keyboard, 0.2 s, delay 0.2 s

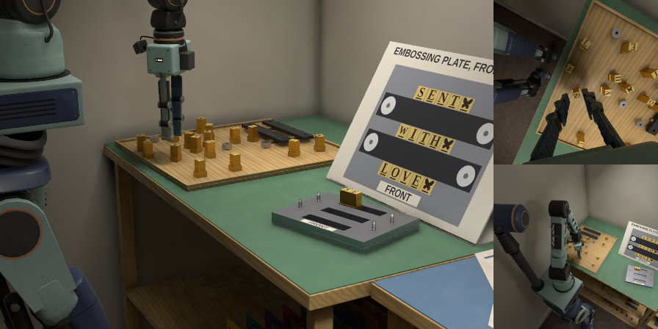R -165 417 1701, -1 100 0, 36 0 93, 32. Base. Camera 498, 0 28 96, 100 2 0

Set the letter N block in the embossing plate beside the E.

> f3
